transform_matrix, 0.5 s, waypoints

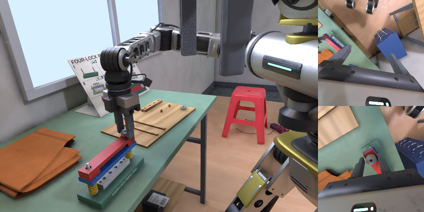R 466 -159 118, 0 0 -100, -52 85 0, 39. L 361 180 381, 0 0 -100, 0 100 0, 110. Base. Camera 461 421 424, -16 -91 -38, -98 20 -7
right matrix: -0.852 -0.524 0.000 0.466 -0.524 0.852 -0.001 -0.159 0.001 -0.001 -1.000 0.118; gripper: 0.039
left matrix: -1.000 0.000 0.000 0.361 0.000 1.000 0.000 0.180 0.000 0.000 -1.000 0.381; gripper: 0.110
base: 0.000 0.000 0.000

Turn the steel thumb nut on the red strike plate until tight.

right matrix: -0.796 -0.605 0.000 0.467 -0.605 0.796 0.000 -0.158 0.000 0.000 -1.000 0.118
left matrix: -1.000 0.000 0.000 0.361 0.000 1.000 0.000 0.180 0.000 0.000 -1.000 0.382
